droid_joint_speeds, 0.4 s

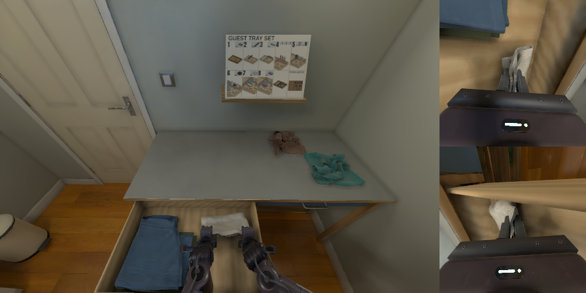R joints -7 33 -59 98 32 -43 -52, 370 -118 720, 60 3 -80, -80 0 -60, 9. L joints -28 -6 -26 94 28 -28 -98, 372 53 720, 60 -4 -80, 80 -1 60, 13. Torso joints 799. Base. Head 0 43. Camera 135 -1 1515, 73 0 -68, 0 -100 0

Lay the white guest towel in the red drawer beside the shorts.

[-0.06, -0.03, 0.11, -0.04, -0.29, -0.14, 0.15, 0.96, 0.03, 0.03, -0.02, -0.06, 0.03, -0.24, 0.06, 0.94, 0.001, 0.000, 0.000, 0.000, 0.00, 0.00]
